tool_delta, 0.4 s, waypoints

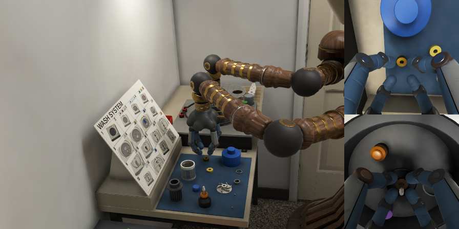R 132 778 1540, 0 100 0, 51 0 -86, 29, tips 0 -24 179, 24 0 178, 0 24 179, -24 0 179. L 62 759 1264, 0 100 0, 53 0 -85, 36, tips 0 27 179, 28 0 179, 0 -28 178, -28 0 179. Camera 1679, -4 43 90, 100 10 0

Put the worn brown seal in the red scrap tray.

R500500500500500500491t500504500i496500500m500495500r506500500 L500500500500500500499t500500499i500500500m500500500r500500499
